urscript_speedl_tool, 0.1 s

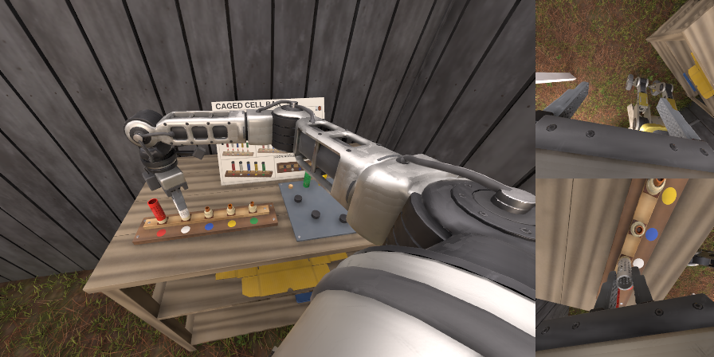R -240 351 340, 0 100 0, 67 0 -74, 23. L -447 119 -99, 0 100 0, 72 0 69, 110. Base. Head -44 38. Camera 437, 0 62 78, 100 0 0

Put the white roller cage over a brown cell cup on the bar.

speedl(in_tool([-0.003, 0.001, -0.006, 0.00, 0.00, 0.00]), a=5) # right
rq_move(169) # right
speedl(in_tool([0.000, 0.000, 0.000, 0.00, 0.00, 0.00]), a=5) # left
rq_move(0) # left
set_base([0.000, 0.000, 0.00])
set_head([0.00, 0.00])
